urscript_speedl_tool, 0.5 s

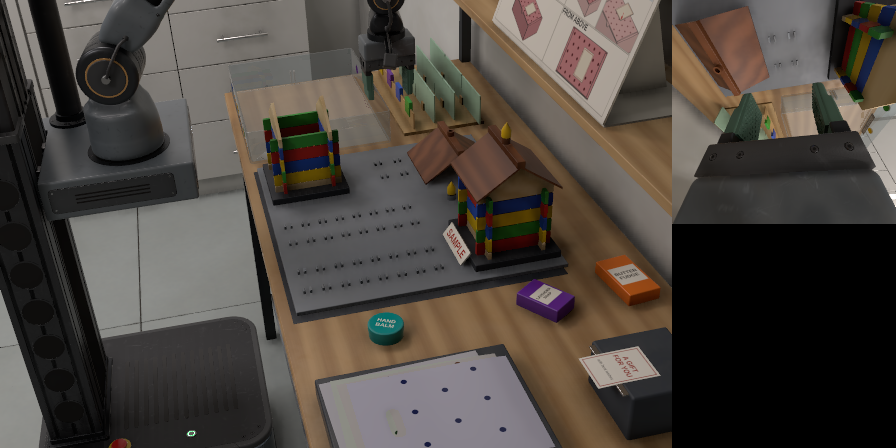R 50 703 1580, 0 100 0, -98 0 -21, 63. Base. Camera 890, -4 53 84, 100 7 0

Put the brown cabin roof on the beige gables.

speedl(in_tool([0.018, -0.153, 0.120, 0.00, 0.00, 0.00]), a=5)
rq_move(83)
set_base([0.000, 0.000, 0.000])
